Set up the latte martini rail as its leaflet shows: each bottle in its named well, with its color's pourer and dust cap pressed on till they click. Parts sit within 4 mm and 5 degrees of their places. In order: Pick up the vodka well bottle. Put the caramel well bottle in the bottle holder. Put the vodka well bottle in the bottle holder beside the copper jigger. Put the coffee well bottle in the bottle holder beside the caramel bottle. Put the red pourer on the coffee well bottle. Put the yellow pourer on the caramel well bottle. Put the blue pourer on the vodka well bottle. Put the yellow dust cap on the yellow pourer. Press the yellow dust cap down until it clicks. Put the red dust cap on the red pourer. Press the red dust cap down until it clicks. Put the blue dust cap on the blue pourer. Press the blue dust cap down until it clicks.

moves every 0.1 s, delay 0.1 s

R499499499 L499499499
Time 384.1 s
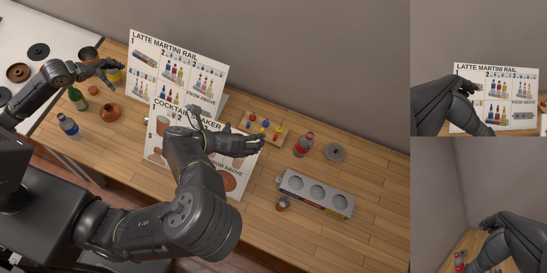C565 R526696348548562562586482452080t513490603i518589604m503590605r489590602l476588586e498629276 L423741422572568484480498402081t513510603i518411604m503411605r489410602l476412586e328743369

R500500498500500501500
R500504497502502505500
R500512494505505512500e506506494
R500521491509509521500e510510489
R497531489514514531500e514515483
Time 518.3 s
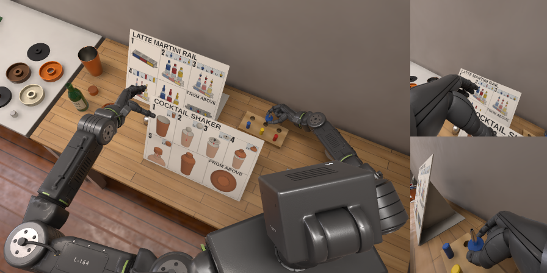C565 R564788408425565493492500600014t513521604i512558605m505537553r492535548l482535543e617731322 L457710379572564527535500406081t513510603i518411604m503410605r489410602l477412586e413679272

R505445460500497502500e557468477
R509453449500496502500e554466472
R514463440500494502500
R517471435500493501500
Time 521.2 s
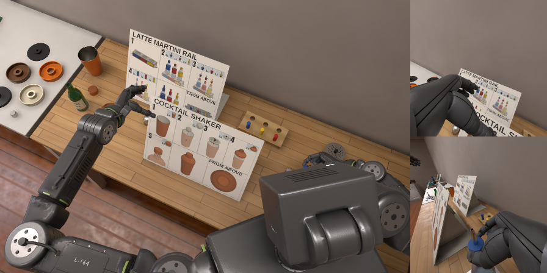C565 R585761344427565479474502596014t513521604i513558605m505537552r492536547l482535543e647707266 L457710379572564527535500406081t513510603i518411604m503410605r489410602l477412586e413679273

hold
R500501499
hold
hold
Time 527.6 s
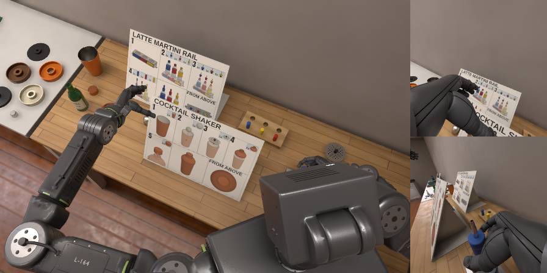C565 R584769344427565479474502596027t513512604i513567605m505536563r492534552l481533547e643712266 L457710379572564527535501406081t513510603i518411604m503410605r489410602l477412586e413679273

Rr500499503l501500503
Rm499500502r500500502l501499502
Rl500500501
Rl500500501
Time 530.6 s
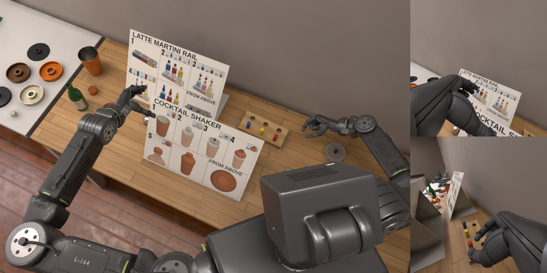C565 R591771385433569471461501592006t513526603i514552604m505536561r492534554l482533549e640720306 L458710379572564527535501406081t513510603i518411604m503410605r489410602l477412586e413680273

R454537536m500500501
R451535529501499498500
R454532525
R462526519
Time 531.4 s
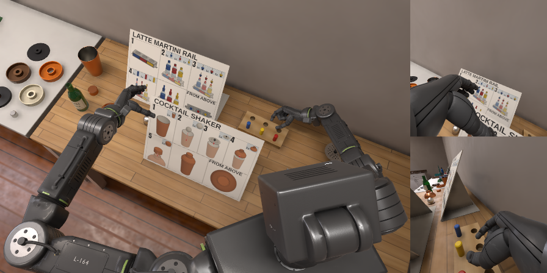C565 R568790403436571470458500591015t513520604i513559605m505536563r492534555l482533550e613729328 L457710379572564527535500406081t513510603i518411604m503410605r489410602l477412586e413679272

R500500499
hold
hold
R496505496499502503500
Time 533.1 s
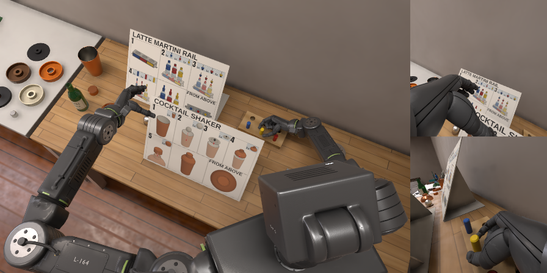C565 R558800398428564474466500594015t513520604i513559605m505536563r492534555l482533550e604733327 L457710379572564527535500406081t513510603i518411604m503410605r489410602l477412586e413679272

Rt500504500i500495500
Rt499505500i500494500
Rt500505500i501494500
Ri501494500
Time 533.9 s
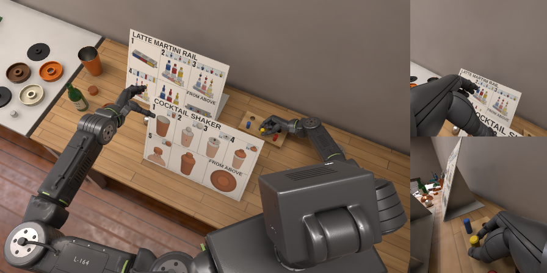C565 R558800398428564474466500594004t513527605i513551606m505536563r492534555l482533550e604733327 L457710379572564527535500406081t513510603i518411604m503410605r489410602l477412586e413679272

Rt500509498i501490497
Rm500500497l501500498
Rm500500497r500500498l500500498
Rr500500498l500500498
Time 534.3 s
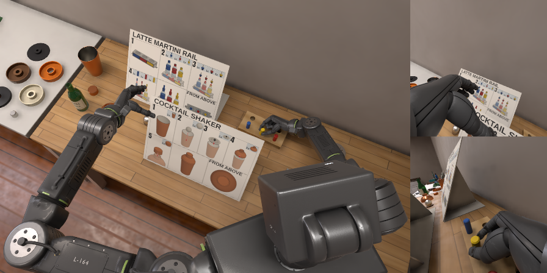C565 R557800398428564474466500594002t512528605i513550606m505537559r492534552l483533548e604733327 L457710379572564527535500406081t513510603i518411604m503410605r489410602l477412586e413679272

Rt501508497m500500497r500500498l500500498
hold
Rm500500497r500501498l500501498
R500498499
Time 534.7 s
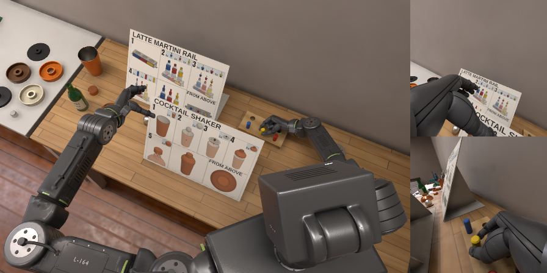C565 R558800398428564474466500594002t513528604i513550606m505537556r492534550l482533545e604733327 L457710379572564527535500406081t513510603i518411604m503410605r489410602l477412586e413679272

R501492499
R501484499
R501475499
R501468499e525496489
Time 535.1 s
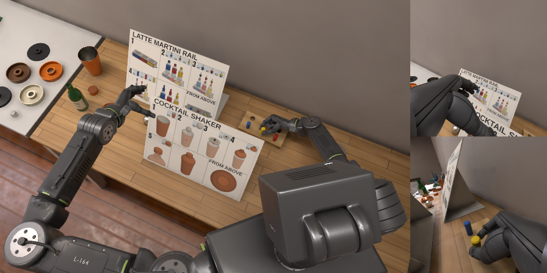C565 R558797399428564474466500594002t512528604i513550606m505537554r492535549l482534544e605733325 L457710379572564527535500406081t513510603i518411604m503410605r489410602l477412586e413679272

R502463499
R505459501
R509453503
R513448505
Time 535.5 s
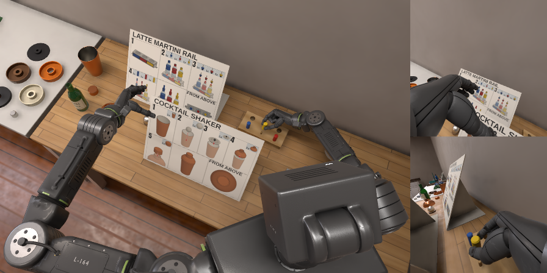C565 R558786399428565474466500594002t512528604i513550606m505537554r492535549l482534544e614732322 L457710379572564527535500406081t513510603i518411604m503410605r489410602l477412586e413679272

R514447506
R514451506
R512460505
R509470504
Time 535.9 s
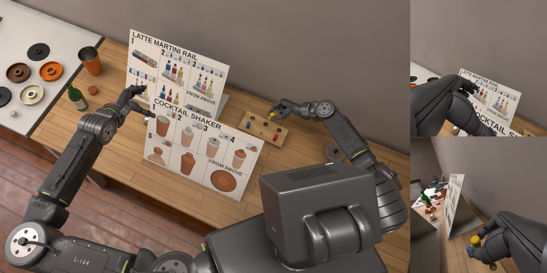C565 R563770401428565474466500594002t512528604i513550606m505537554r492535549l482534544e623727321 L457710379572564527535500406081t513510603i518411604m503410605r489410602l477412586e413679272

R505481502
hold
hold
hold
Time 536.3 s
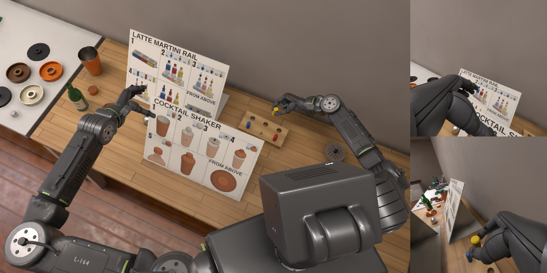C565 R564764402428564474466500594002t512528604i513550606m505537554r492535549l482534544e627724322 L457710379572564527535500406081t513510603i518411604m503410605r489410602l477412586e413679272

hold
hold
B503503496
B510512483
B520524465
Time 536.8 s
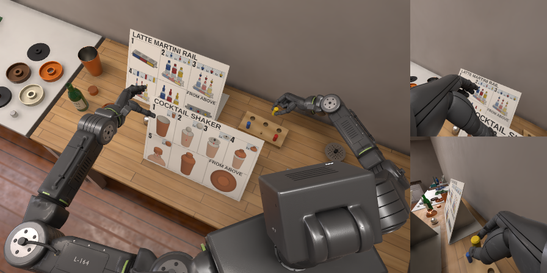C565 R564764402428564474466500594002t512528604i513550606m505537554r492535549l482534544e627724322 L458710379572564527535501406081t513510603i518411604m503410605r489410602l477412586e413679273

B530535449
B536541440
B537543438
R500500500 B533538444
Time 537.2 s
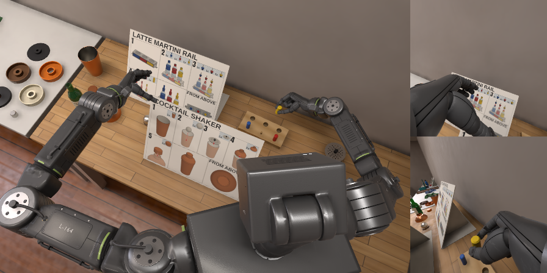C565 R567764404425564483478500598002t512528604i513550606m505537554r492535549l482534544e619724317 L459710395575564518522501403081t513510603i518411604m503410605r489410602l477412586e401680296

B525529456
B514517474
B506510486
B506514482
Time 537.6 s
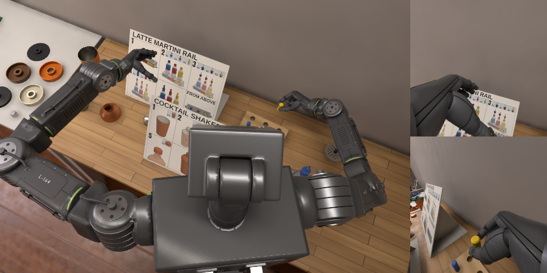C565 R570764407424565493491501600002t512528604i513550606m505537554r492535549l482534544e611724312 L460710412577564507510500400081t513510603i518411604m503410605r489410602l477412586e391679319

B512528466
B519541450
B524549440
B525550438
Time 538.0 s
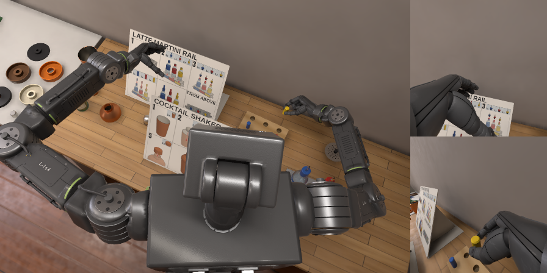C565 R574764402423564500500500600002t512528604i513550606m505537554r492535549l482534544e604724307 L466709417576565501501501400081t513510603i518411604m503410605r489410602l477412586e386680333

B522546444
B516535457
B509520474
B504510487
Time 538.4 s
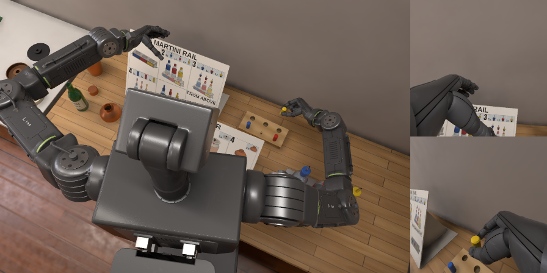C565 R572764402425565511515501599002t512528604i513550606m505537554r492535549l482534544e590724300 L467711433576563489485500401081t513510603i518411604m503410605r489410602l477412586e378679360

B503514483
B505528468
B507543452
B509551443
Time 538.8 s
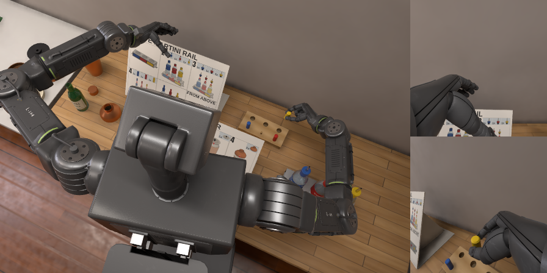C565 R576765397425564517521500598002t512528604i513550606m505537554r492535549l482534544e584724297 L474709434575565485479501402081t513510603i518411604m503410605r489410602l477412586e377679369

B510554441
Rt502507498m500501500r499501499l500501500 B510550445
B507540455
B504525471
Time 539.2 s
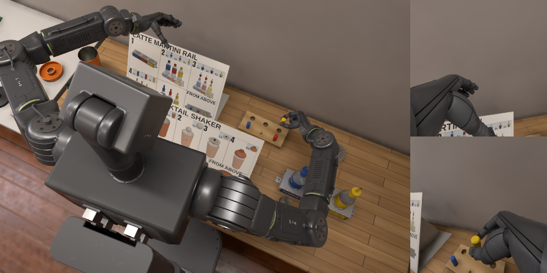C565 R569764390429565528537500593002t513528604i513550606m505537554r492535549l482534544e565724288 L474710444572563472464500407081t513510603i518411604m503410605r489410602l477412586e372680393

B502510488
hold
hold
hold
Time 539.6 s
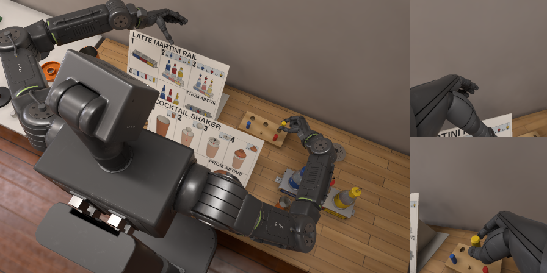C565 R570764387430564532542500591003t513528604i513549606m506538554r491536548l482535544e558724286 L478710446570564469459501409081t513510603i518411604m503410605r489410602l477412586e372679401

hold
R503496494500502499500
R510494486500504499500
R521490472500507499500 L500499498
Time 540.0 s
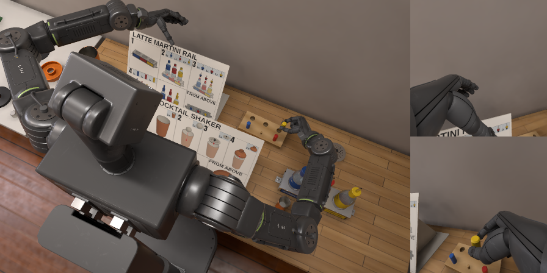C565 R570764387430564532542500591003t513528604i513549606m506538554r491536548l482535544e559724286 L478710446570564469459500409081t513510603i518411604m503410605r489410602l477412586e371679401

R530487462499510499500t500508498
R537482453499512499500
R541480449499514499500
R543479446499514499500
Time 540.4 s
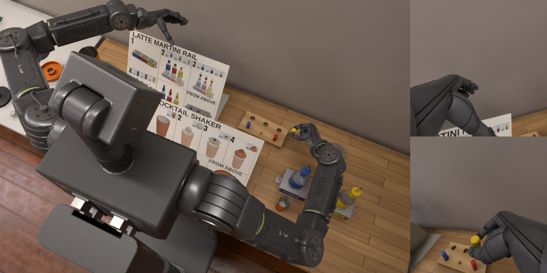C565 R579761377435565538550500586003t513528604i513549606m506538554r491536548l482535544e560721276 L478710446570564469459500409081t513510603i518411604m503410605r489410602l477412586e371679401

R544479445499515499500
R544478444499515498500
R544478444499515498500
R544478444499515498500
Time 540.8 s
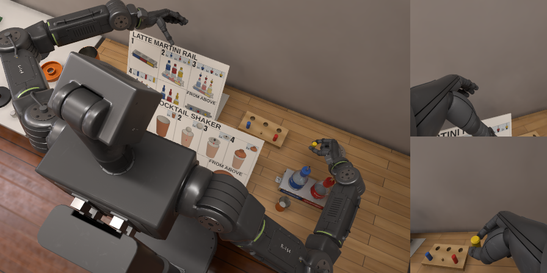C565 R593754361442567547563500577003t513528604i513549606m506538554r491536548l482535544e561714263 L478710446570564469459500409081t513510603i518411604m503410605r489410602l477412586e371680401

R544479444499515498500
R544479444499516498500e495483475
R544479445499516498500
R542480448498515499500
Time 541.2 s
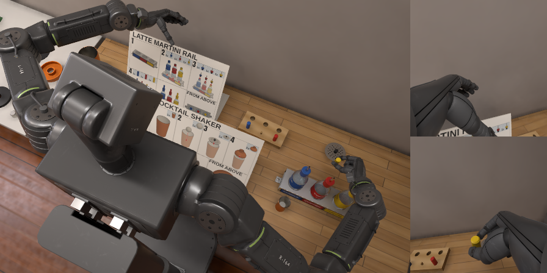C565 R608748345452568555575499566003t513528604i513549606m506538554r491536548l482535544e559709253 L478710446570564469459500409081t513510603i518411604m503410605r489410602l477412586e372680401

R538482452499513499500
R530485461499511499500
R522489470499508499500
R513493482
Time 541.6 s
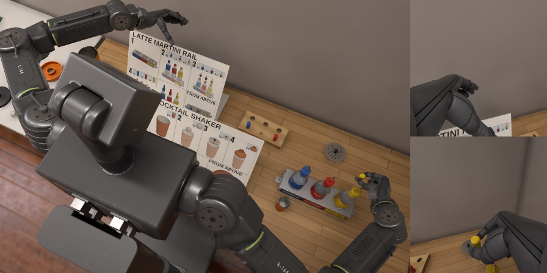C565 R621742330462570561584499554003t513528604i513549606m506538554r491536548l482535544e557705248 L478710446570564469459500409081t513510603i518411604m503410605r489410602l477412586e372680401

hold
R502498496500501500500
hold
hold
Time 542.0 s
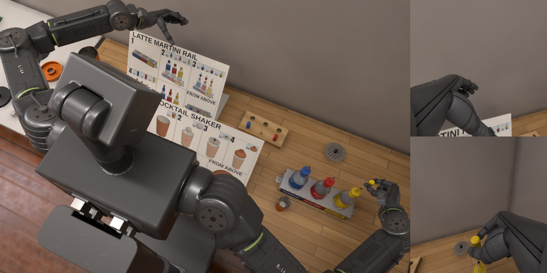C565 R624741326464570562586499551003t513528604i513549606m506538554r491536548l482535544e557704247 L478710446570564469459500409081t513510603i518411604m503410605r489410602l477412586e372680401

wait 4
R498498499
hold
hold
hold
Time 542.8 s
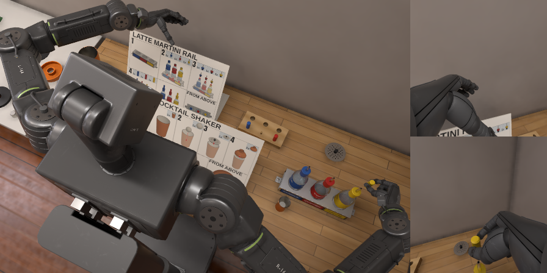C565 R624740325465570562586499550003t513528604i513549606m506538554r491536548l482535544e557704247 L478710446570564469459500409081t513510603i518411604m503410605r489410602l477412586e372679401

R499506501500500501500
R499513502
R499519502500501502500
R499521501
R499520500
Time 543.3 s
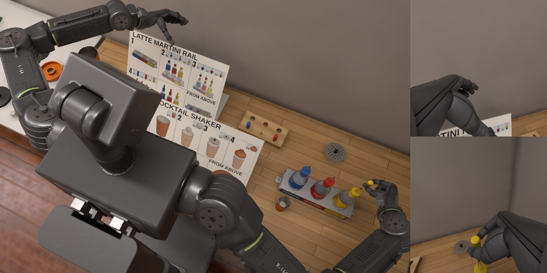C565 R624744326464570562586500550003t513528604i513549606m506538554r491536548l482535544e557706248 L478710446570564469459500409081t513510603i518411604m503410605r489410602l477412586e372680401

R499517500
R499514500
R498511499
R498507499
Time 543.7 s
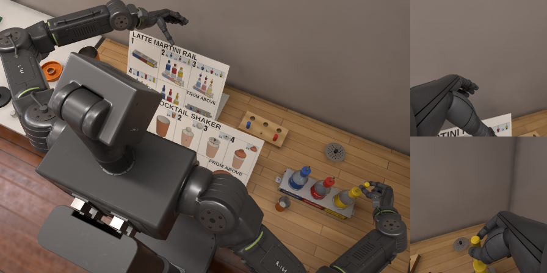C565 R624750326464569562587501550003t513528604i513549606m506538554r491536548l482535544e557708250 L478710446570564469459500409081t513510603i518411604m503410605r489410602l477412586e372679401

hold
hold
hold
hold
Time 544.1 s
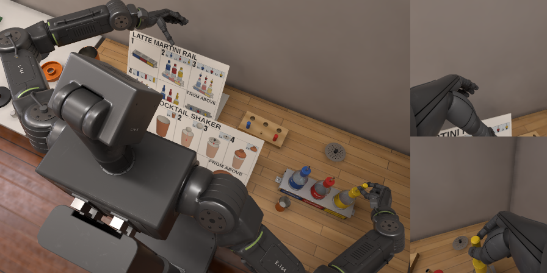C565 R624752326464569562587501550003t513528604i513549606m506538554r491536548l482535544e556709251 L478710446570564469459500409081t513510603i518411604m503410605r489410602l477412586e372679401

R499506499t501512497i503486495
R499512499t501517494i503481492
R499517499t501518494m500500499l500500499e501506507
R499518500t502518494i500481492
R499514500t504517494r500501499
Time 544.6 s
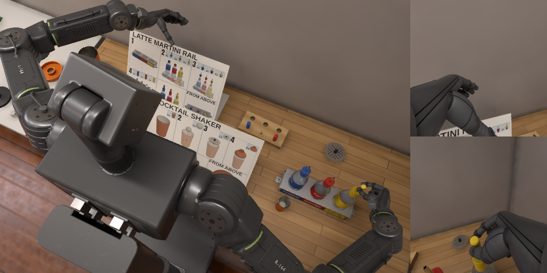C565 R624754326464569562587501550000t511530604i521545605m506538554r491536548l482535544e556711252 L478710446570564469459500409081t513510603i518411604m503410605r489410602l477412586e372679401

Rt502506498i497497499
Rt502502499i501498499r500500499
Rt502499500i503499499m500500501r500499501
Rt502499500i503500499
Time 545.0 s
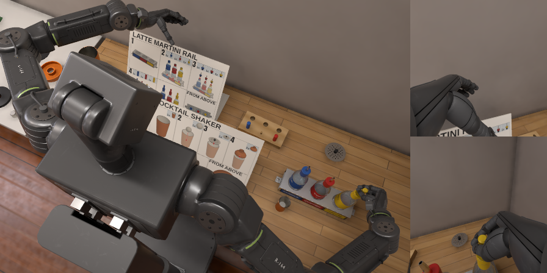C565 R624758327464569562587501550000t510535603i517540603m506538553r491536547l482535543e556712253 L478710446570564469459500409081t513510603i518411604m503410605r489410602l477412586e372679401

Rt501498500i502501499
R499499499t501497500i502502500
Rt501493501i502509502m500499502r500500502l500499502
Rt501487501i499515503m500500505r500499504l501498503
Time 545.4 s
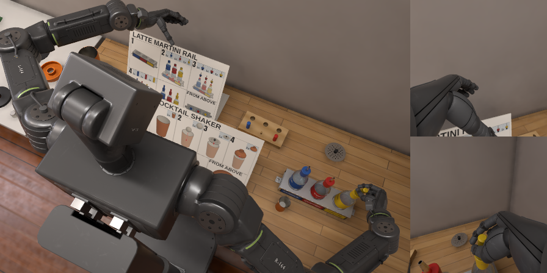C565 R624758326464569562587501550000t511533603i520541602m505538554r491535548l482535543e556712253 L478710446570564469459500409081t513510603i518411604m503410605r489410602l477412586e372679401

Rt501488501i495515502m500499506r500499503l501499504
Rt500491501i493511501m500500505
Rt500496501m500500504r500500502l500500502
Ri497503500
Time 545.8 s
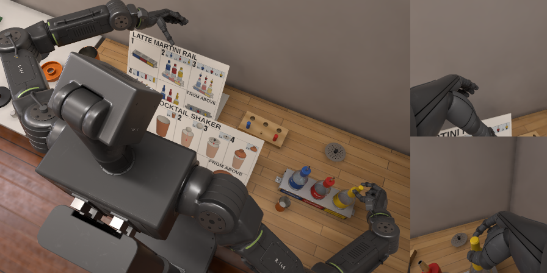C565 R624758326464569562587501550014t512520604i517557605m505537560r492534552l482533547e556712253 L478710446570564469459500409081t513510603i518411604m503410605r489410602l477412586e372679401

R499498499i497502500l500500501
R499492498i498501500r500500502l500500501
R499485497l500500501
R499479496l500500501
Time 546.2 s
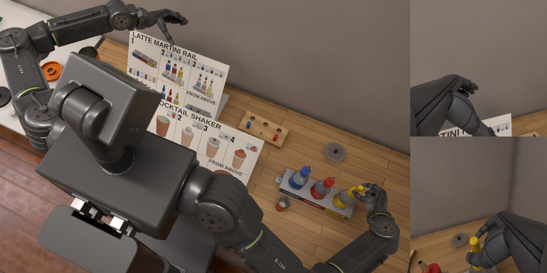C565 R624758326464569562587501550017t512518605i513560605m505537562r492534553l482533548e556712253 L478710446570564469459500409081t513510603i518411604m503410605r489410602l477412586e372679401

R499478497r500500501
R499484497
Rl501500501
hold
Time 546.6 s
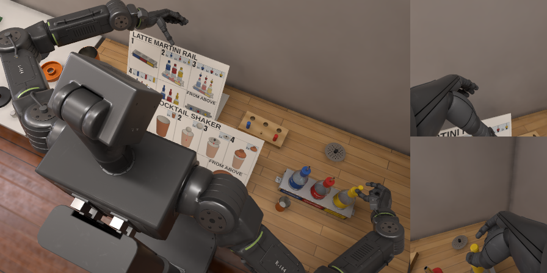C565 R624752325464570562587501550017t512518605i513560605m506537562r492534555l482533549e556709250 L478710445570564469459500409081t513510603i518411604m503410605r489410602l477412586e372679401

Rt501504500i500498500
Rt501506500i500496500
Rt500506500i500496500
Rt500505500i500496500
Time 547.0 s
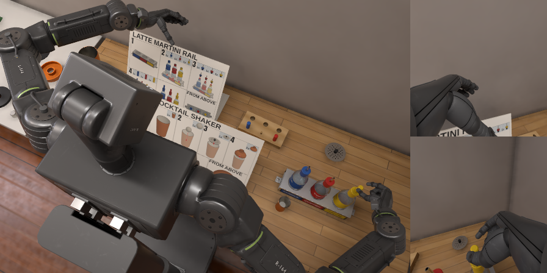C565 R624751325464570562587501550014t513521605i513558605m506537562r492534555l482533550e556709250 L478710446570564469459500409081t513510603i518411604m503410605r489410602l477412586e372679401

Rt500505500i500496500
Rt500505500i500496500
Rt500505500i500496500
Rt500505500i500496500
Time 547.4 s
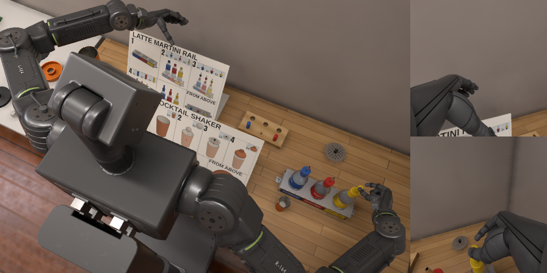C565 R624751325464569562587501550005t513527605i513554605m506537562r492534555l482533550e556709250 L478710446570564469459500409081t513510603i518411604m503410605r489410602l477412586e372679401

Rt500505500i501495500
Rt500506500i501495500
Rt500505499i501495500
Ri500495500
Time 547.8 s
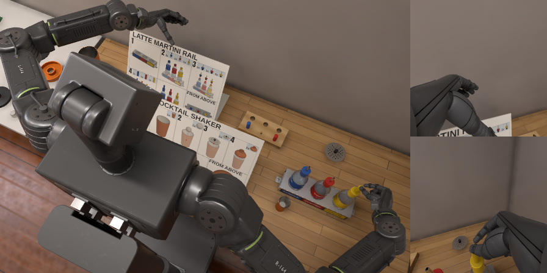C565 R624751325464569562587501550000t513533605i514548605m506537562r492534555l482533550e556709250 L478710446570564469459500409081t513510603i518411604m503410605r489410602l477412586e372679401

Rt500502500i500495500
R499503500t500503499i500497499
R499507500t501510497i502491497m500500499r500500499l500500499
R499510500m500500497r500500497l500500498
